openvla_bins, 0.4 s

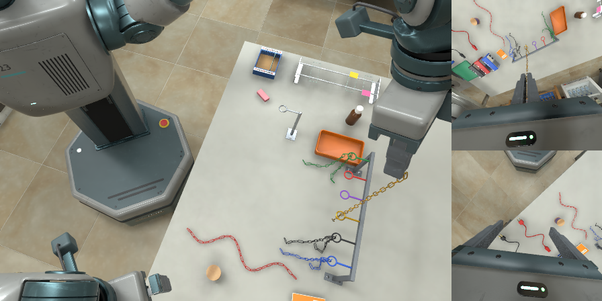R -176 272 558, 0 40 92, 94 -32 14, 128. L 237 20 422, 26 59 77, 62 -71 34, 5. Camera 797, -1 -40 -92

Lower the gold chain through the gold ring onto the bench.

128 128 128 128 128 128 255 128 144 167 128 128 128 0
